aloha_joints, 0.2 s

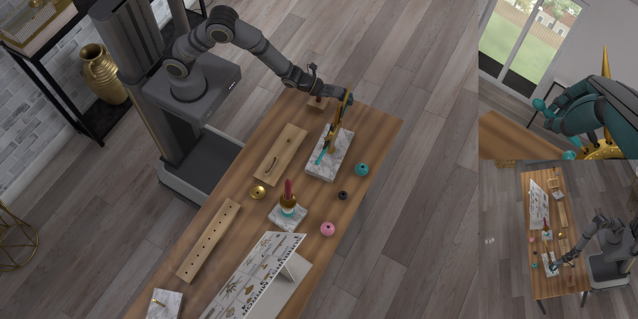R joints -16 37 7 107 16 -36 3, 606 217 922, 50 31 -81, 86 -4 51, 9, tips 12 30 105, 18 52 106, 3 51 105. Torso joints 537. Base. Camera 851 -629 2103, -33 34 -88, 83 55 -10
[-0.283, 0.645, 0.127, 1.872, 0.284, -0.621, 0.059, 0.11, 0.012, 0.030, 0.105, 0.018, 0.052, 0.106, 0.003, 0.051, 0.105, 0.537, 0.000, 0.000, 0.000]

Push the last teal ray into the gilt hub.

[-0.266, 0.647, 0.123, 1.881, 0.256, -0.626, 0.066, 0.00, 0.012, 0.035, 0.104, 0.018, 0.050, 0.106, 0.003, 0.049, 0.104, 0.537, 0.000, 0.000, 0.001]
